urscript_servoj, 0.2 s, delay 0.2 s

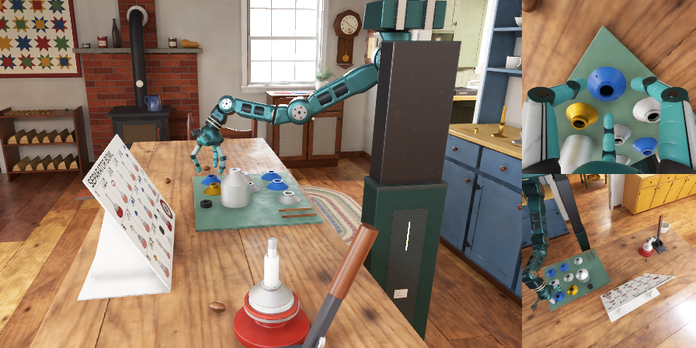R joints -73 52 48 19 -65 150, 230 600 65, 0 0 -100, 17 -98 0, 76, tips 0 -46 152, 40 23 152, -40 23 153. Torso joints 780. Base. Camera -1285 650 525, 94 -15 -31, -15 -99 0
servoj([-1.2748, 0.9132, 0.8353, 0.3272, -1.1312, 2.6244])
rq_move(124)
set_thumb([0.000, -0.046, 0.152])
set_index([0.040, 0.023, 0.152])
set_middle([-0.040, 0.023, 0.153])
set_torso([0.780])
set_base([0.000, 0.000, 0.0000])

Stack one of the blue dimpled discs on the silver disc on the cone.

servoj([-1.2745, 0.9062, 0.8423, 0.3284, -1.1257, 2.6233])
set_middle([-0.040, 0.024, 0.153])
set_base([0.000, 0.000, 0.0004])
